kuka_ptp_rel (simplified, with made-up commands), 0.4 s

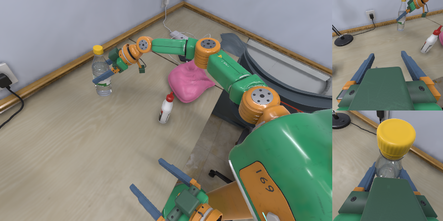R joints 64 85 -80 59 123 -32 -35, 444 -534 132, 74 -11 -66, -16 -99 -2, 57. L joints 79 27 -98 135 -164 53 -108, 330 -115 189, 45 -77 -45, -86 -51 1, 80. Torso joints 738. Camera 398 -28 596, -31 -53 -79, -95 25 20

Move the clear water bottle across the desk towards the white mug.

R: PTP_REL {A1 -1.32, A2 6.67, A3 -0.64, A4 19.07, A5 -9.88, A6 5.04, A7 11.80}
R: GRIP(51.8)
L: PTP_REL {A1 -0.01, A2 0.09, A3 0.00, A4 0.10, A5 -0.04, A6 0.01, A7 0.01}
